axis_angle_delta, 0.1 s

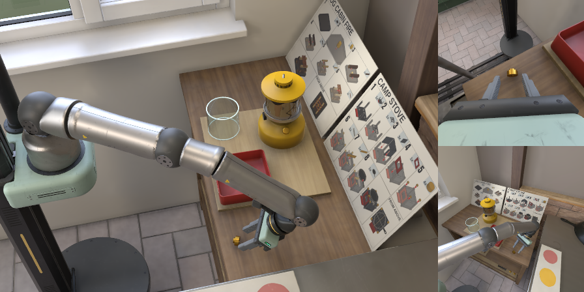R 518 -323 841, -60 29 -75, 43 90 0, 47. Base. Camera 329 -1199 2209, 10 66 -74, 98 -20 -5

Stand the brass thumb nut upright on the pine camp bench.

position: -0.2 0.3 -0.4; gripper: 3.8
base: 0.0 0.0 0.0
